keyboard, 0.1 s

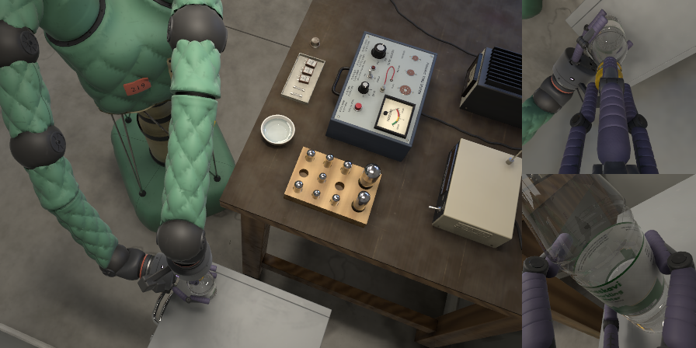R -88 1113 231, 98 6 -19, -19 0 -98, 81. L -112 969 224, 0 100 0, 86 0 -50, 30. Camera 1817, 3 90 43, 100 -3 0

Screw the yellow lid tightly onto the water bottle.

R> x10 L> f2 x29
